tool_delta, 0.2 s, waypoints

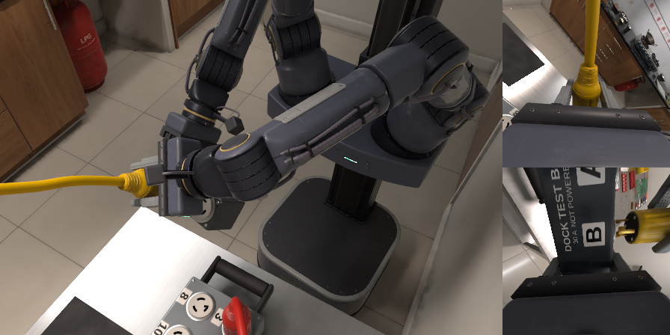R -149 620 492, -40 68 -61, -50 -72 -48, 75. L -181 534 415, -78 55 30, -4 -53 85, 47. Camera 821, 0 76 64, 100 0 0

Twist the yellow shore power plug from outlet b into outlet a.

R501504499500501503490 L508501499500500500490
